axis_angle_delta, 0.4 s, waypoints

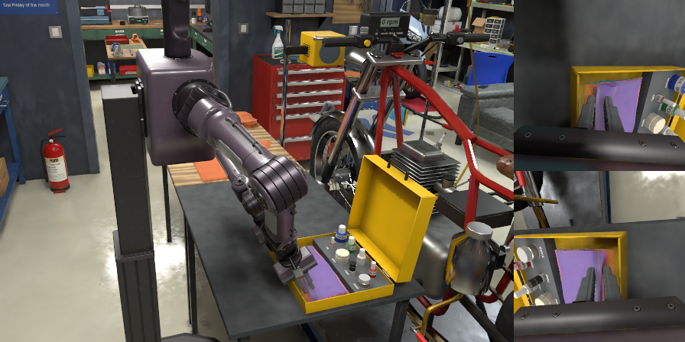R 348 -299 46, 47 -1 -89, -89 0 -47, 13. L 350 -97 48, 47 0 -88, 88 -1 47, 13. Base. Camera -144 -1236 897, 30 86 -42, 95 -32 2

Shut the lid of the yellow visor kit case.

right position: -0.7 0.1 2.0; rotation: 0.30 0.95 0.02 1.2; gripper: 1.7
left position: -0.7 0.1 2.0; rotation: 0.05 1.00 -0.01 1.1; gripper: 1.6
base: 0.0 0.0 0.0
